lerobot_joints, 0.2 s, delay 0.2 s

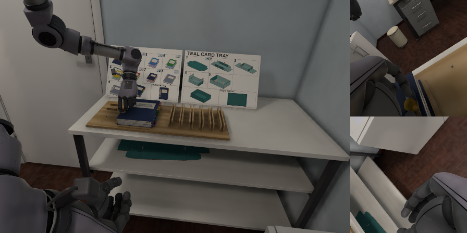R joints -39 19 122 49 -51 95, 273 -207 183, 37 90 -23, 26 -34 -91, 16, tips 15 31 124, 22 62 125, 5 62 125, -12 63 122, -31 63 109. L joints -3 26 78 61 -90 -113, 290 372 56, 0 1 -100, 23 97 1, 13, tips 15 -26 108, 22 -64 109, 5 -45 63, -12 -43 56, -28 -40 51. Torso joints 674. Base. Camera 297 -485 491, 23 85 -48, 97 -23 5
{"right_j1.pos": -39.2, "right_j2.pos": 19.4, "right_j3.pos": 122.2, "right_j4.pos": 48.8, "right_j5.pos": -50.6, "right_j6.pos": 95.5, "right_grip.pos": 17, "right_thumb_x.pos": 15.1, "right_thumb_y.pos": 31.2, "right_thumb_z.pos": 124.3, "right_index_x.pos": 21.8, "right_index_y.pos": 62.2, "right_index_z.pos": 125.3, "right_middle_x.pos": 5.0, "right_middle_y.pos": 62.1, "right_middle_z.pos": 125.2, "right_ring_x.pos": -12.2, "right_ring_y.pos": 62.6, "right_ring_z.pos": 121.7, "right_little_x.pos": -31.5, "right_little_y.pos": 63.3, "right_little_z.pos": 108.8, "left_j1.pos": -3.3, "left_j2.pos": 26.4, "left_j3.pos": 78.0, "left_j4.pos": 61.3, "left_j5.pos": -89.8, "left_j6.pos": -113.0, "left_grip.pos": 13, "left_thumb_x.pos": 14.8, "left_thumb_y.pos": -26.4, "left_thumb_z.pos": 108.2, "left_index_x.pos": 22.4, "left_index_y.pos": -63.6, "left_index_z.pos": 109.4, "left_middle_x.pos": 5.0, "left_middle_y.pos": -44.9, "left_middle_z.pos": 62.7, "left_ring_x.pos": -11.8, "left_ring_y.pos": -43.0, "left_ring_z.pos": 55.9, "left_little_x.pos": -27.7, "left_little_y.pos": -39.9, "left_little_z.pos": 50.9, "t1.pos": 673.7, "forward.pos": 0.0, "left.pos": 0.0, "turn_left.pos": 0.0}

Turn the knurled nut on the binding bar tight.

{"right_j1.pos": -39.2, "right_j2.pos": 19.3, "right_j3.pos": 122.2, "right_j4.pos": 48.7, "right_j5.pos": -50.6, "right_j6.pos": 95.5, "right_grip.pos": 17, "right_thumb_x.pos": 15.5, "right_thumb_y.pos": 31.1, "right_thumb_z.pos": 124.4, "right_index_x.pos": 22.2, "right_index_y.pos": 62.9, "right_index_z.pos": 125.3, "right_middle_x.pos": 5.0, "right_middle_y.pos": 62.3, "right_middle_z.pos": 125.8, "right_ring_x.pos": -12.4, "right_ring_y.pos": 62.8, "right_ring_z.pos": 121.8, "right_little_x.pos": -31.2, "right_little_y.pos": 63.4, "right_little_z.pos": 108.8, "left_j1.pos": -20.0, "left_j2.pos": 31.9, "left_j3.pos": 91.3, "left_j4.pos": 68.5, "left_j5.pos": -53.0, "left_j6.pos": -70.4, "left_grip.pos": 13, "left_thumb_x.pos": 14.9, "left_thumb_y.pos": -26.7, "left_thumb_z.pos": 107.8, "left_index_x.pos": 22.3, "left_index_y.pos": -65.2, "left_index_z.pos": 109.1, "left_middle_x.pos": 5.0, "left_middle_y.pos": -43.2, "left_middle_z.pos": 72.9, "left_ring_x.pos": -11.6, "left_ring_y.pos": -40.2, "left_ring_z.pos": 64.9, "left_little_x.pos": -27.4, "left_little_y.pos": -37.9, "left_little_z.pos": 57.7, "t1.pos": 673.6, "forward.pos": 0.0, "left.pos": 0.1, "turn_left.pos": 0.0}
